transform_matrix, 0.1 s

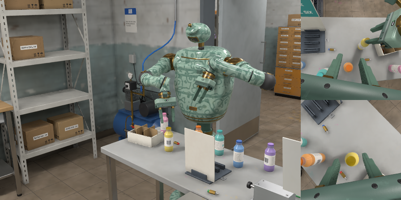R 563 87 179, 24 30 -92, 78 -63 0, 53. L 475 216 295, 49 -22 -84, -43 -90 -1, 40. Base. Camera 1972 1072 765, -76 -59 -26, -61 79 -3
right matrix: 0.580 0.779 0.238 0.563 0.719 -0.627 0.301 0.087 0.384 -0.003 -0.923 0.179; gripper: 0.053
left matrix: 0.761 -0.426 0.489 0.475 -0.363 -0.905 -0.222 0.216 0.537 -0.008 -0.843 0.295; gripper: 0.040
base: 0.000 0.000 0.000

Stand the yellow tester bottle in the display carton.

right matrix: 0.579 0.779 0.238 0.557 0.718 -0.627 0.302 0.086 0.385 -0.004 -0.923 0.157
left matrix: 0.761 -0.426 0.490 0.475 -0.363 -0.905 -0.222 0.215 0.537 -0.009 -0.843 0.295
